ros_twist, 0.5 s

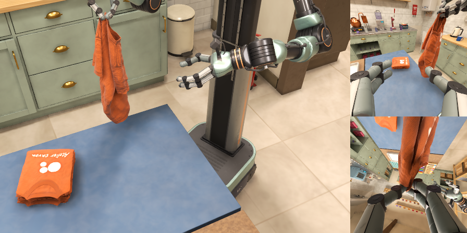R 591 -74 549, 53 58 -62, -84 48 -27, 0, tips 0 -11 145, 12 1 146, -12 0 147. L 560 208 448, 54 -77 -34, -82 -57 0, 69, tips 0 44 146, 12 -43 147, -12 -43 147. Base. Camera 1324 780 1162, -57 -45 -68, -63 78 1

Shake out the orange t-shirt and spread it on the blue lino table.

right_twist: {linear: {x: 0.000, y: 0.000, z: 0.000}, angular: {x: 0.00, y: 0.00, z: 0.00}}
right_gripper: {position: 0.000}
right_thumb: {thumb_x: 0.000, thumb_y: 0.000, thumb_z: 0.000}
right_index: {index_x: 0.000, index_y: 0.000, index_z: 0.000}
right_middle: {middle_x: 0.000, middle_y: 0.000, middle_z: 0.000}
left_twist: {linear: {x: 0.000, y: 0.000, z: 0.000}, angular: {x: 0.00, y: 0.00, z: 0.00}}
left_gripper: {position: 0.069}
left_thumb: {thumb_x: 0.000, thumb_y: 0.000, thumb_z: 0.000}
left_index: {index_x: 0.000, index_y: 0.000, index_z: 0.000}
left_middle: {middle_x: 0.000, middle_y: 0.000, middle_z: 0.000}
cmd_vel: {linear: {x: 0.000, y: 0.000}, angular: {z: 0.000}}
